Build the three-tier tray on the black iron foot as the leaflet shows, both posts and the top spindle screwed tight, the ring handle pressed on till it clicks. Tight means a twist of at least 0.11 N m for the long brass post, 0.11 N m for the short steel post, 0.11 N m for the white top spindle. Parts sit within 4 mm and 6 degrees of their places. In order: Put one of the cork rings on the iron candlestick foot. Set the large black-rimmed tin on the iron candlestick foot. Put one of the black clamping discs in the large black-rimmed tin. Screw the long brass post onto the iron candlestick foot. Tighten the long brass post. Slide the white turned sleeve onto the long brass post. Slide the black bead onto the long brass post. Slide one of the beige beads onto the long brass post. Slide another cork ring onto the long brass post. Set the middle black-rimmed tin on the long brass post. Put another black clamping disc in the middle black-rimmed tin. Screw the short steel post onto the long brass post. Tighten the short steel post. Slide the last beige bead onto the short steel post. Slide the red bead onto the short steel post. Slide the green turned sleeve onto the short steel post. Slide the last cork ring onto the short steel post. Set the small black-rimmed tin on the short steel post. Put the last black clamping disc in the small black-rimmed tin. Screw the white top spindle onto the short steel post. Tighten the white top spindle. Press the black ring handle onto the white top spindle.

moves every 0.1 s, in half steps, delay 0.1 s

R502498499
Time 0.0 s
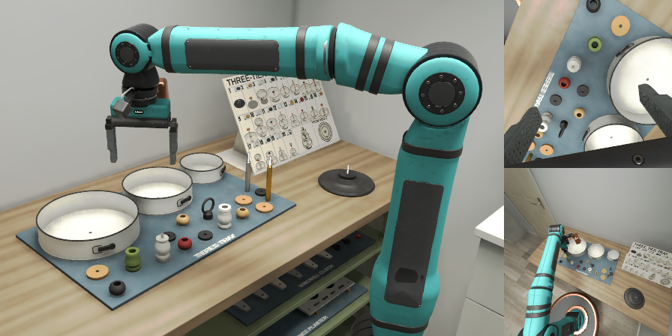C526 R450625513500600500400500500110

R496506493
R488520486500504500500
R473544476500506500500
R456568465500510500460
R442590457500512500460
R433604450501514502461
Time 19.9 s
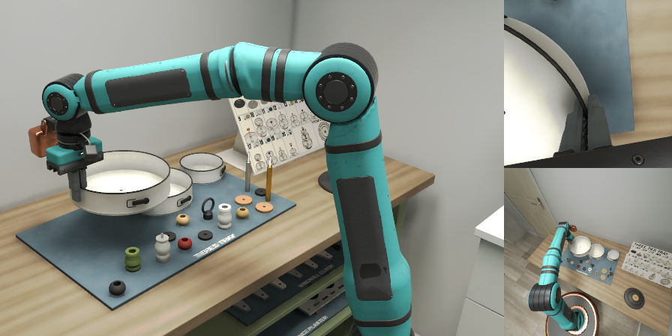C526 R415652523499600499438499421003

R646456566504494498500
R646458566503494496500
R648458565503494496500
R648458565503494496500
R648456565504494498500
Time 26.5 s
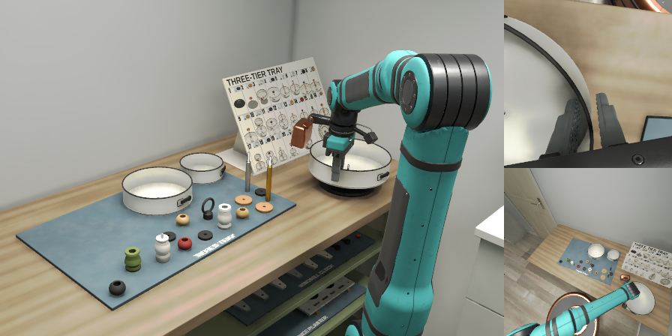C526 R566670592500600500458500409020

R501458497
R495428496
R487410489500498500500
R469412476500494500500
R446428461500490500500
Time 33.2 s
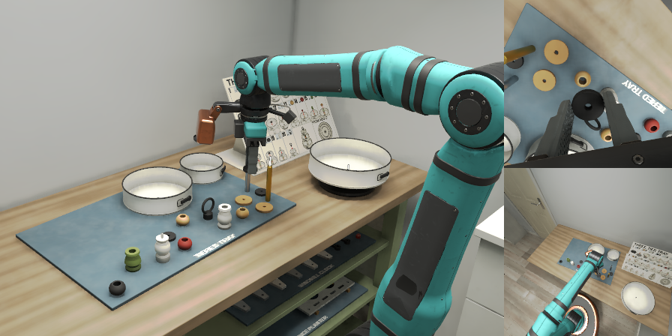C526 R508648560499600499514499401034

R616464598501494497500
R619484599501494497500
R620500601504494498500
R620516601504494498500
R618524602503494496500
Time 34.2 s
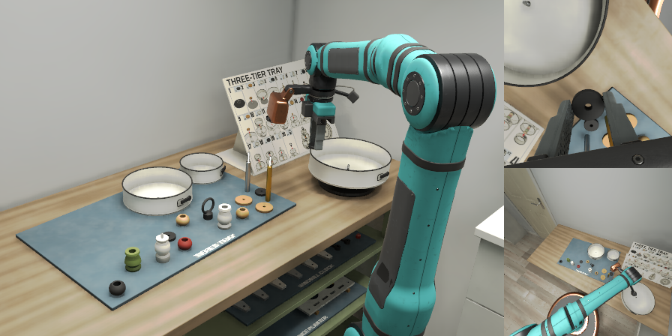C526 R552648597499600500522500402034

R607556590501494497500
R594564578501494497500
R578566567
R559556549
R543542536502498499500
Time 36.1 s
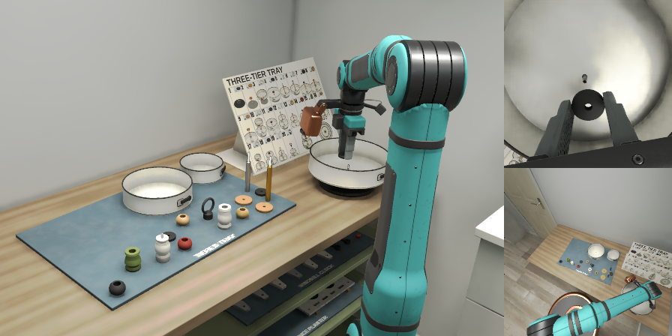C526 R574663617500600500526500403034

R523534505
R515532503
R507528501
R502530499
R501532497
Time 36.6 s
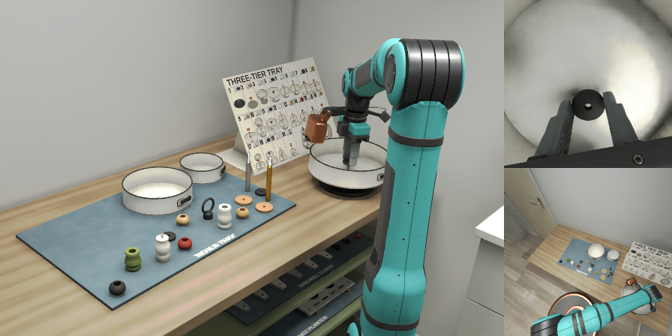C526 R578670618500600500526500403034

R499526498
hold
hold
hold
hold
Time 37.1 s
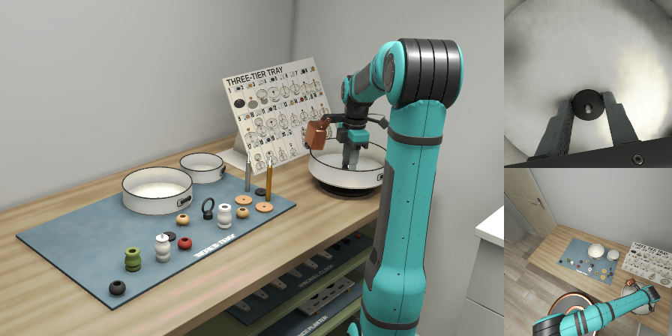C526 R578674618500600500526500403034

R501498497500500500512
hold
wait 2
R499494498
R497478499
R493458495500498500500
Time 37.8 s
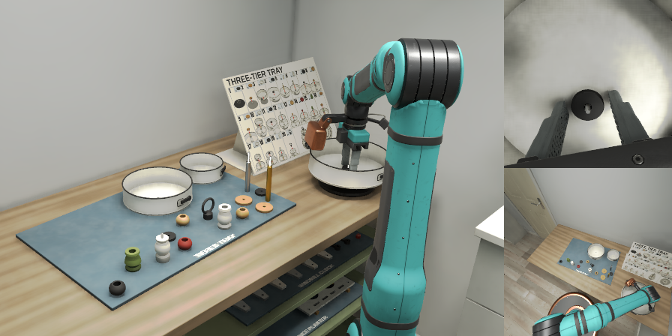C526 R578674618500600500526500403046

R479434487500494500500
R461416476500490500500
R434408459500486500500
R411410446500482500482
R392420436500478500500
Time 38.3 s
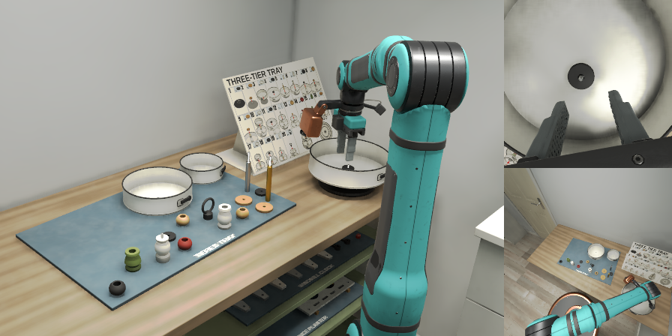C526 R572661614500600500531500405046

R382430431500474500500
R374442426500474500500
R371450423498472501500
R369456420498472501500
R370460421498472501500
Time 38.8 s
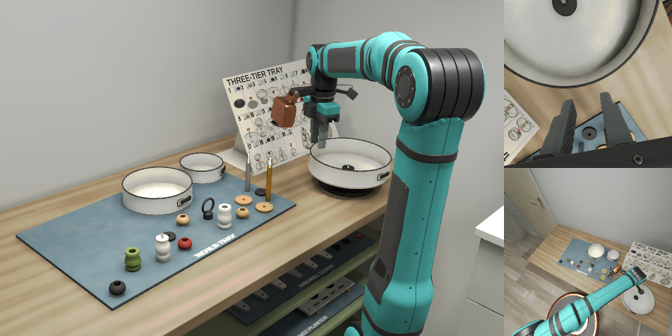C526 R549649602501600500546500411028

R371462423499472503500
R376468425499474503500
R391488435499476503500
R410508445498480501500
R435526461498486501500
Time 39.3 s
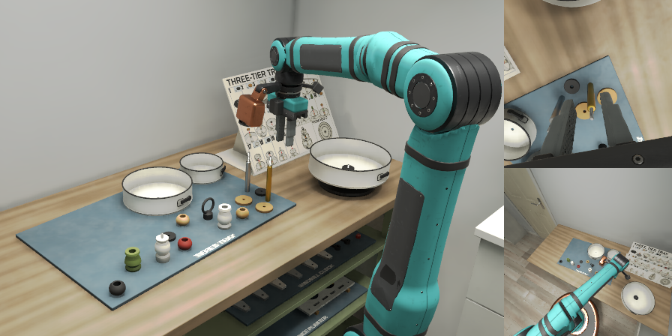C526 R526644588500600500560500420028

R458532473498490501500
R478524485
R491514491501498502500
hold
hold
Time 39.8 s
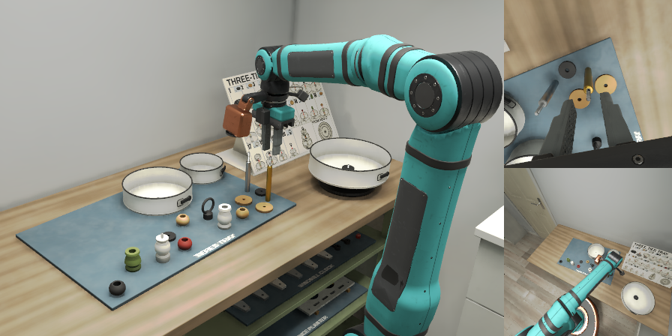C526 R519648584500600500564500424028

hold
hold
R502510499
R502524499
R502544499
R501562497
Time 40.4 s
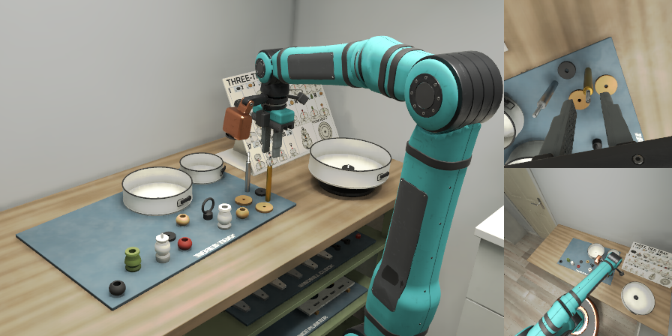C526 R519651584500600500564500423028

R501572497
R501576497
R502566499
R502552499
R502532499
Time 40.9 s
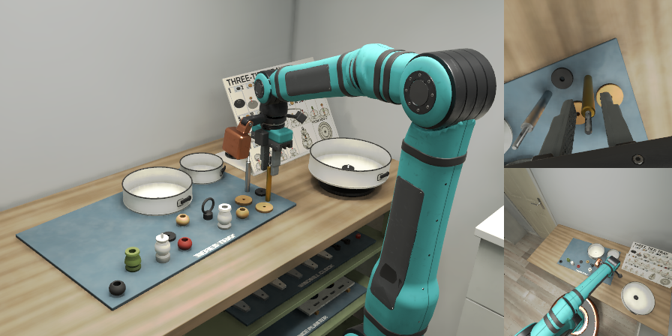C526 R519664584500600500564500423028

hold
R501504497
hold
hold
R501498497500500500471
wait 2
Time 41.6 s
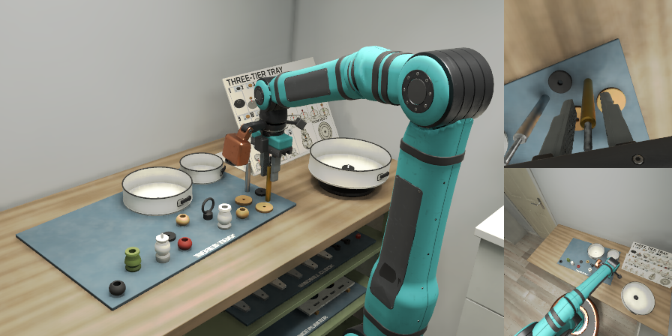C526 R519667584500600500564500423028

hold
R502494499
R502478499
R505458502500498500500
R521432509500494500500
R541416521500488500500
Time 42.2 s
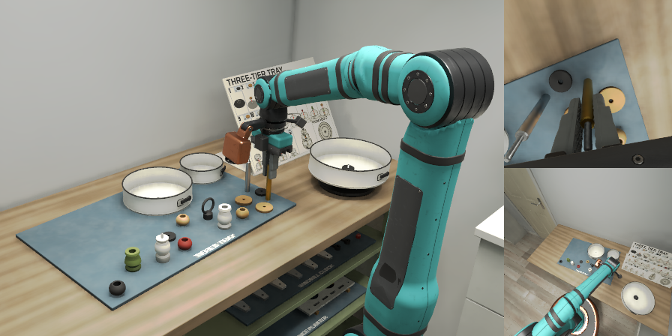C526 R519665584500600500564500424013

R569408535500480500500
R591406548500474500500
R606406556500468500500
R613406559502466499500
R614412558501466497500
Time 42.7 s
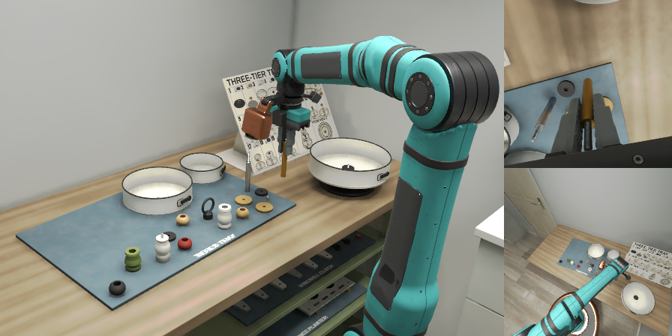C526 R531649591499600500574500432013

R614422558501466497500
R617448559501466497500
R622474563501464497500
R624510564501464497500
R624536564501464497500
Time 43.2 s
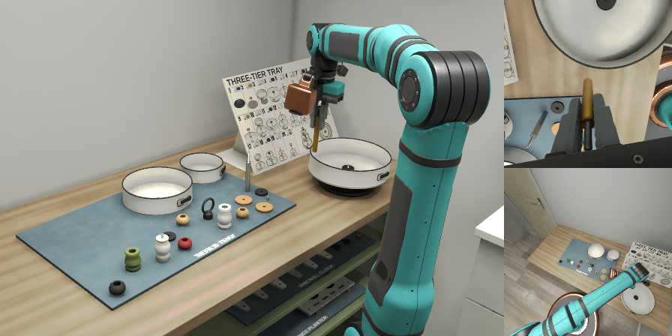C526 R552636602499600500587501451013

R614550558502466499500
R602552551502470499500
R579544539500476500500
R557532528501484497500
R534520516499490498500
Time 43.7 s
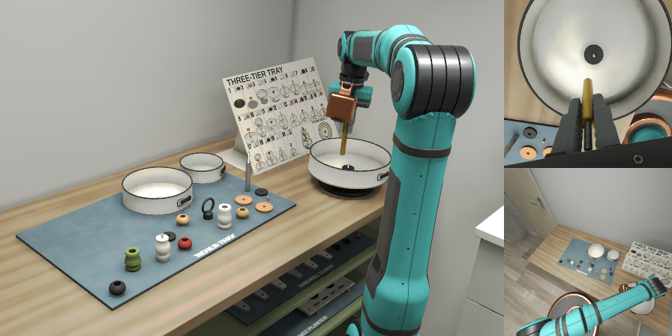C526 R573644613499600500595501470013

hold
hold
hold
hold
R502506508
R504516516
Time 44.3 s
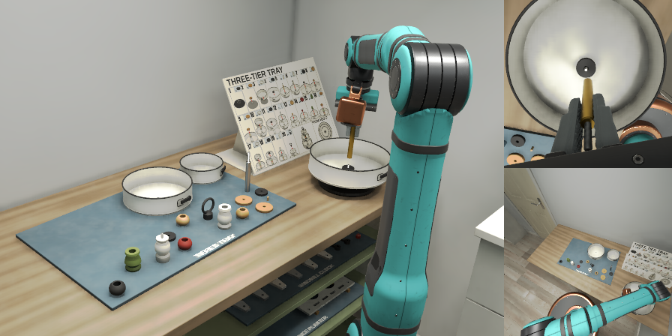C526 R577647615500600500597500474013

R506526519
R505532518
R503530510
R502524504
R500522500
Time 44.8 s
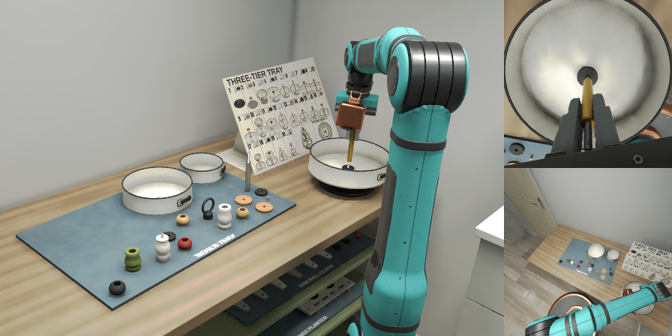C526 R578651618500600499597500474013

R501520497
hold
hold
R500502500
hold
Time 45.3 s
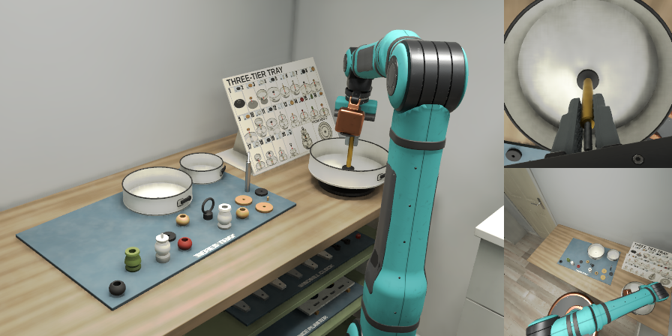C526 R578655618500600500597500474013

hold
R500502500500546500500
R500502500500592500500
R500502500500632500500
R500502500500650500500
R500502500500656500500
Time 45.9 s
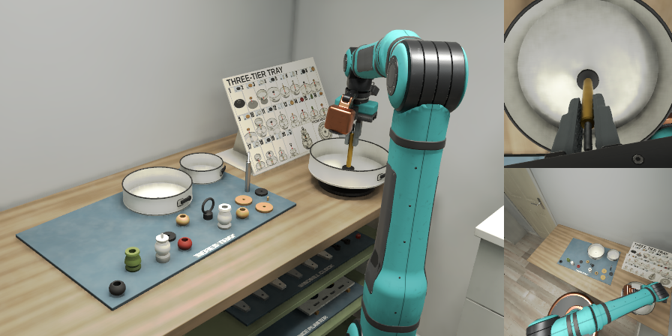C526 R578655618500600500583500444013

R500502500500658500500
R500502500500660500500
R500502500500660500500
R500502500500660500500
R500502500500658500500
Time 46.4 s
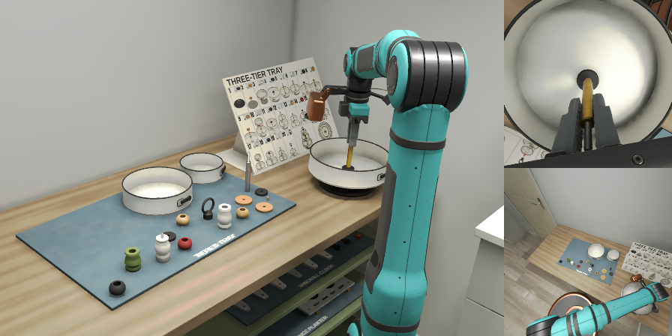C526 R578655618500600500495500400013

R501502502500658500500
R501502502500660500500
R501502502500660500500
R501502502500660500500
R501502502500660500500
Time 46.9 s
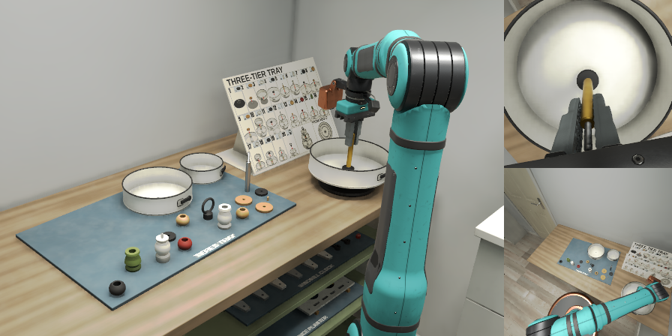C526 R578655618500600500412500453013

R503502501500658500500
R503502501500658500500
R503502501500658500500
R503502501500660500500
R503502501500660500500
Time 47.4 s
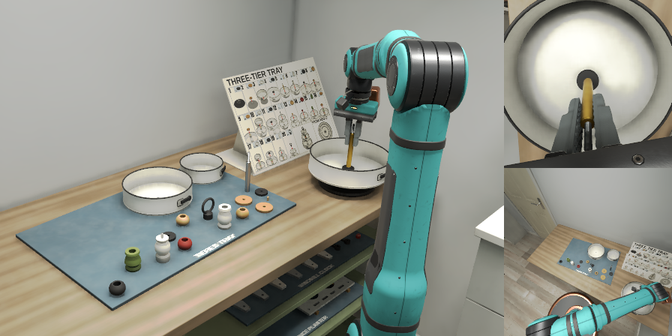C526 R578655618500600500414500551013

R503502501500660500500
R502502499500660500500
R502502499500660500500
R502502499500660500500
R502502499500660500500
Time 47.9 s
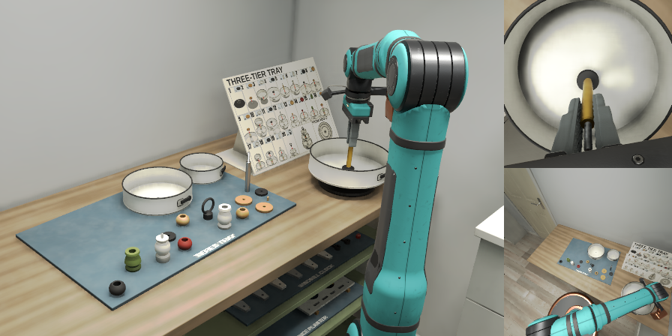C526 R578655618500600500500500600013

R502502499500658500500
R502502499500658500500
R502502499500652500500
R502502499500614500500
hold
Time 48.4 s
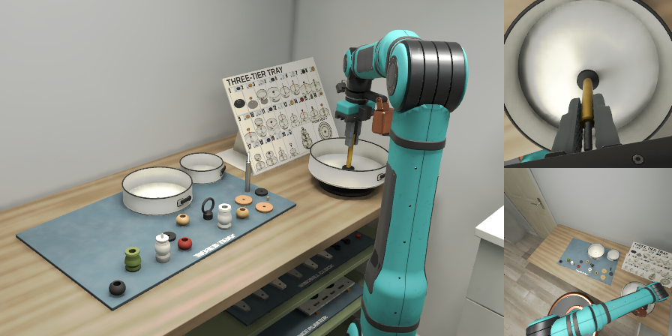C526 R578655618500600500585500552013

R502502499500530500500
hold
hold
hold
R502502499500500500510
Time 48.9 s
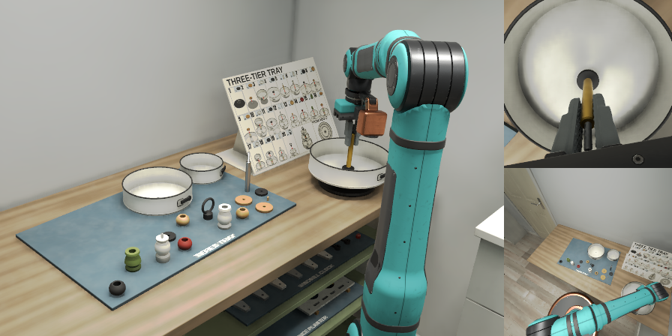C526 R578655618500600500597500525013

R502502499500500500509
hold
hold
R501496497500494500500
R499498498500454500500
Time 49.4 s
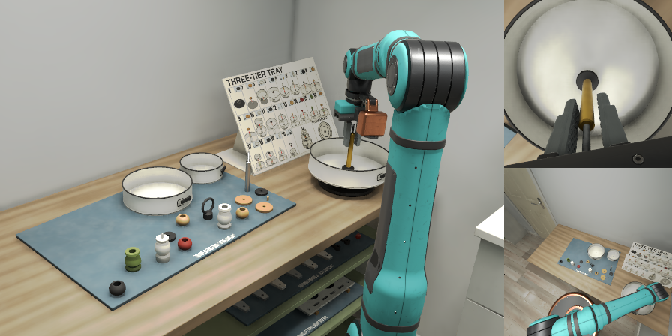C526 R578656618500600500597500524022

R499498498500410500500
R499498498500370500500
R499498498500352500500
R501498497501344502500
R499498498501342502500
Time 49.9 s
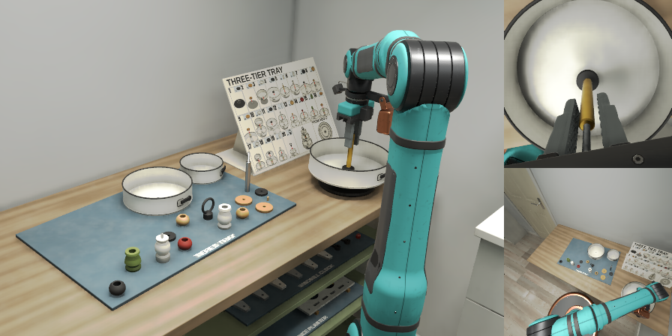C526 R578656618500600500563500578022

R501498497501340502500
R499498498502340499500
R499498498502340499500
R499496498502342499500
R501496497500342500500
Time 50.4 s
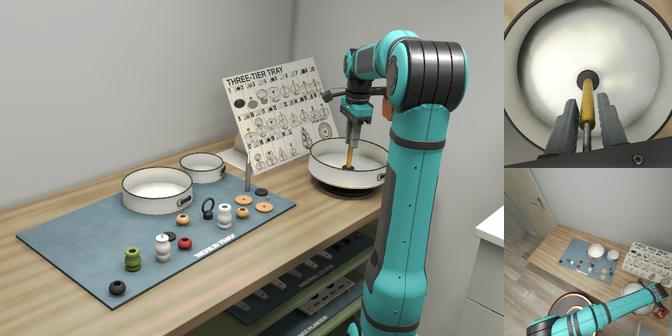C526 R578656618500600500465500594022

R502496499500342500500
R502498499501340502500
R500498500501340502500
R499498498501340502500
R499498498501342502500
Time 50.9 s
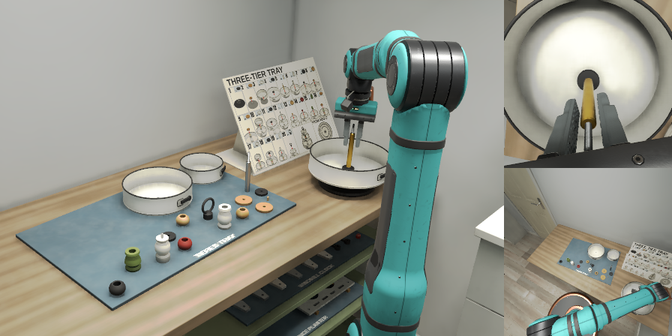C526 R578656618500600500401500517022

R501498497500342500500
R501498497500342500500
R501498497500342500500
R499498498501340502500
R500498500501340502500
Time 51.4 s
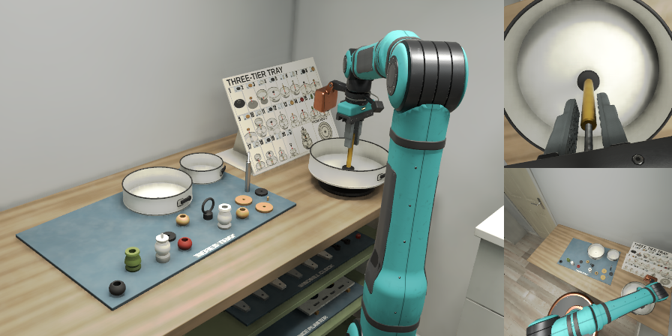C526 R578656618500600500435500424022

R500498500500340500500
R502498499500342500500
R501498497500342500500
R501498497498342501500
R499496498500340500500
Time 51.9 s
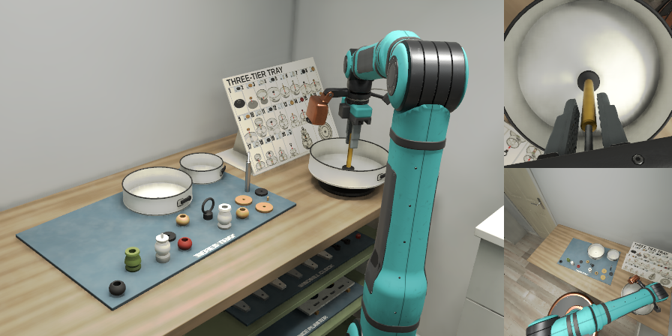C526 R578656618500600501533501405022

R499498498499340498500
R500498500500348500500
R499498498499388498500
R500498500500434500500
hold
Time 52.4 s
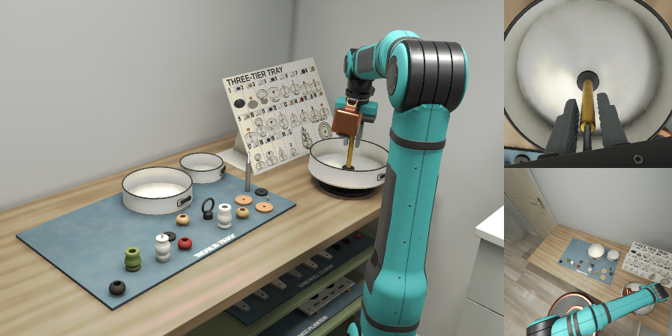C526 R578656618500600500596500471022

R499498498500490500500
hold
R501498497500500500478
hold
hold
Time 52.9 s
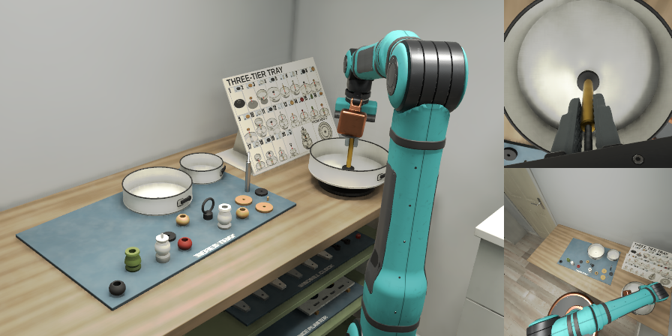C526 R578656618500600500598500478013

R501496497500500500500
R501496497500508500500
R501498497500546500500
R501498497500592500500
R501498497500630500500
R501498497500650500500
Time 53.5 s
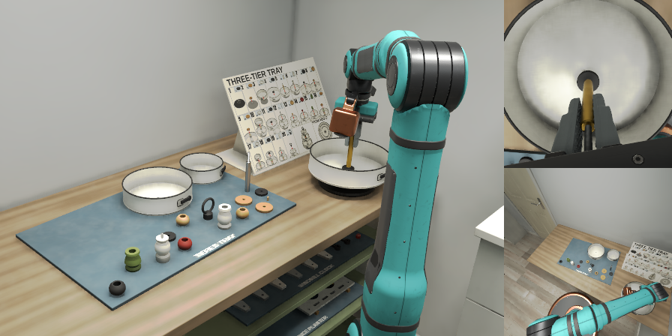C526 R578656618500600500589500454013

R499498498500656500500
R499498498500658500500
R500498500500658500500
R500498500500660500500
R500498500500660500500
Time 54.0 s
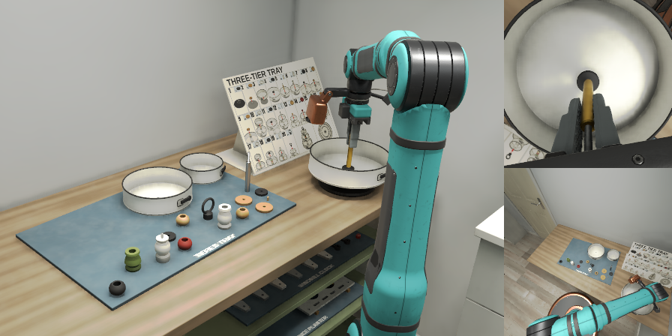C526 R578656618500600500508500400013

R500498500500660500500
R500498500500660500500
R500498500500660500500
R500498500500660500500
R500498500500660500500
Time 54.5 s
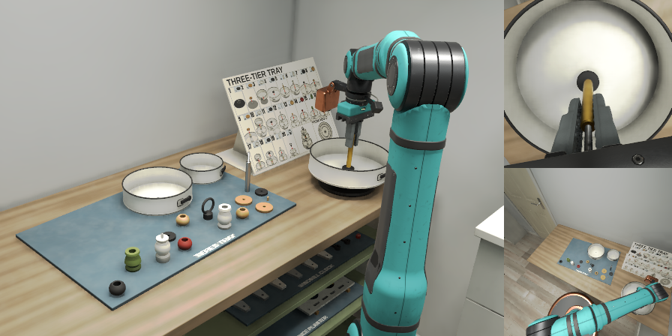C526 R578656618500600500418500443013

R501498502500660500500
R501498502500660500500
R501498502500660500500
R501498502500660500500
R501498502500660500500
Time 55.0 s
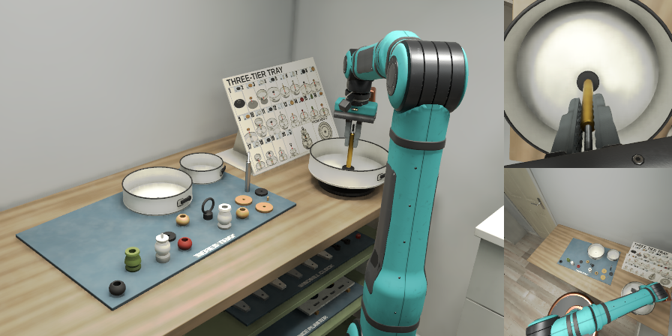C526 R578656618500600500410500543013

R501498502500660500500
R503498501500660500500
R503498501500660500500
R503498501500660500500
R503498501500660500500
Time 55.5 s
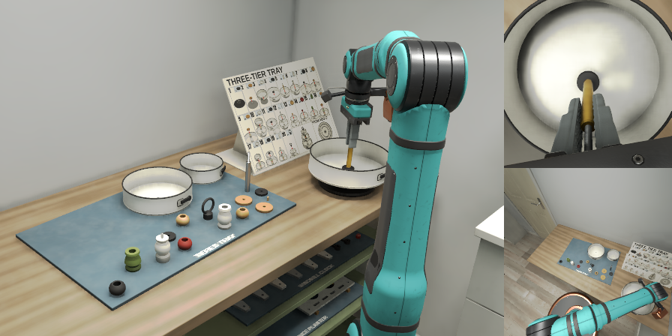C526 R578656618500600500492500600013

R503498501500660500500
R503498501500658500500
R504498498500658500500
R504498498500652500500
R504498498500614500500
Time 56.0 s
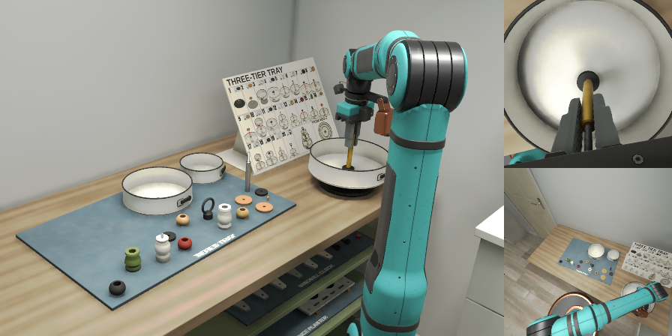C526 R578656618500600500582500558013

R502496499500568500500
hold
R502496499500510500500
hold
hold
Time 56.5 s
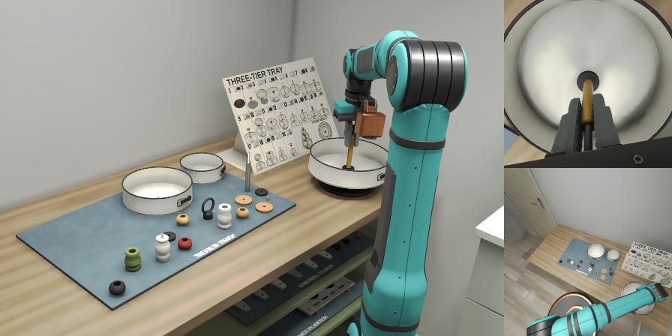C526 R578656618500600500598500521013

hold
R502496499500498500510
R502496499500498500509
hold
R501498497
R501498497500492500500
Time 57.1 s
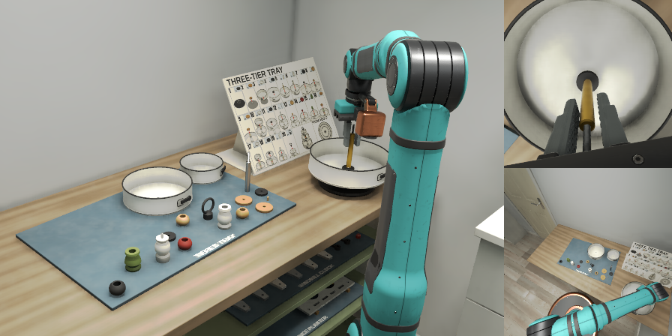C526 R578656618500600500598500521022

R501498497500456500500
R499498498500414500500
R499498498500378500500
R499498498500360500500
R499498498500354500500
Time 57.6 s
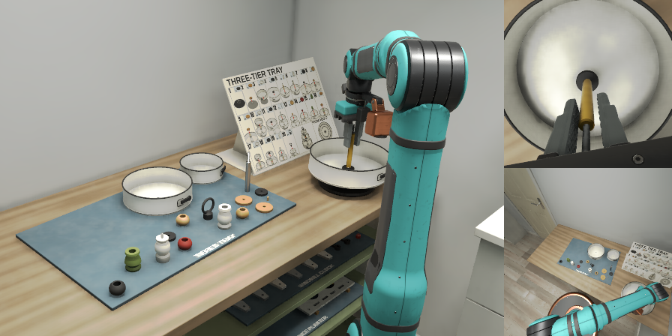C526 R578656618500600500586500552022

R499498498500352500500
R499498498500352500500
R501498497500352500500
R501498497501350502500
R501498497501350502500
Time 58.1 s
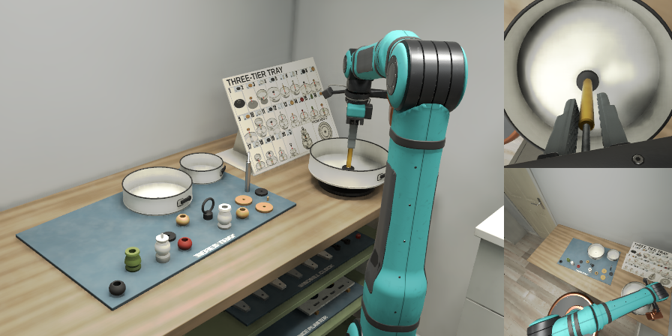C526 R578656618500600499507501600022

R501498497503350501500
R499498498503352501500
R499498498502352499500
R499498498500352500500
R502498499500350500500
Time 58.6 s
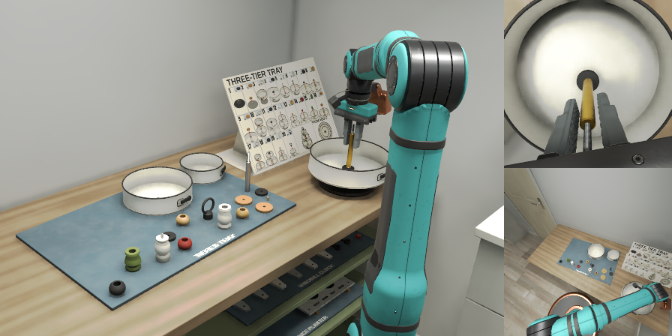C526 R578656618500600500421500561022

R502496499500350500500
R502496499501350502500
R499496498501350502500
R499498498501352502500
R499498498500352500500
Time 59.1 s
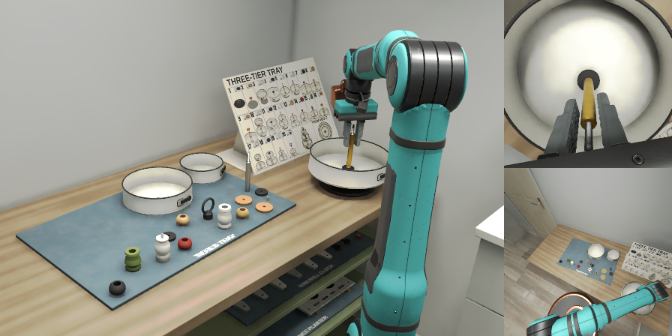C526 R578656618500600500405500469022

R501498497500352500500
R501498497500350500500
R501498497500350500500
R502498499500350500500
R500498500500350500500
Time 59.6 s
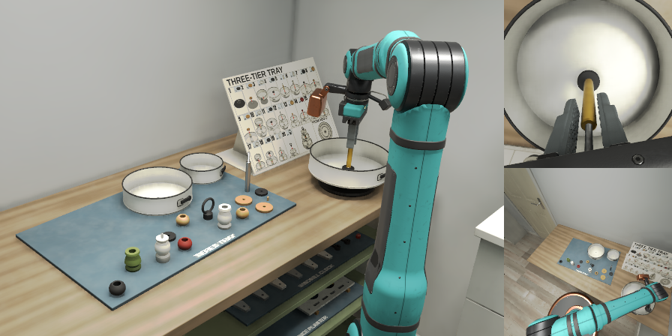C526 R578656618500600500472500404022

R500498500498352501500
R499498498498352501500
R499498498500352500500
R501498497500350500500
R501498497500358500500
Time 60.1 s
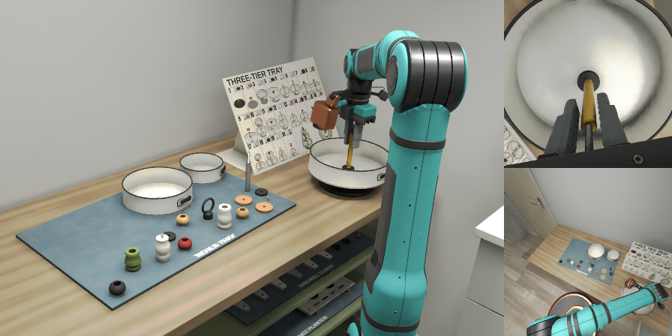C526 R578656618500600500564500423022

R501498497499394498500
R499498498499436498500
hold
hold
hold
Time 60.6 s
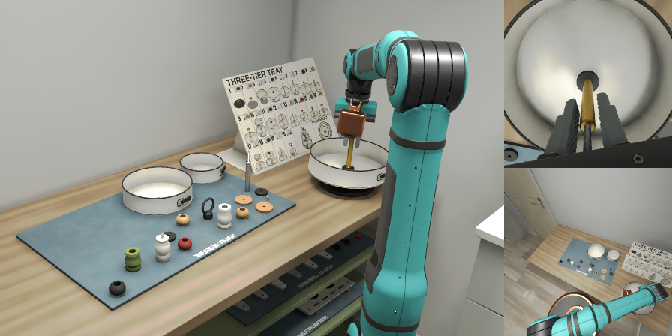C526 R578656618500600500598500478022

R502498499500500500478
hold
hold
hold
R502498499500508500500
R502498499500548500500
